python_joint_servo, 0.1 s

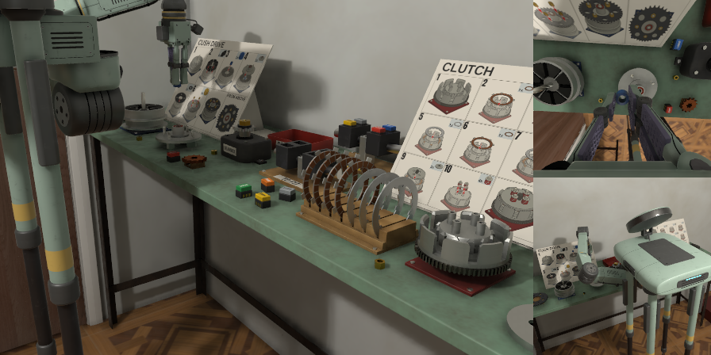R joints -97 110 64 107 62 107 -23, 550 251 180, 0 0 -100, 6 -100 0, 19. Torso joints 592. Base. Camera -90 -1032 356, 57 76 -31, 81 -59 1
arm.servo_j([-1.686, 1.917, 1.125, 1.872, 1.085, 1.863, -0.395])
arm.gripper.move(0.019)
torso.move(0.592)
base.move(0.000, 0.000, 0.000)

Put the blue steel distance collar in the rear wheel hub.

arm.servo_j([-1.733, 1.910, 1.166, 1.759, 1.146, 1.879, -0.220])
arm.gripper.move(0.000)
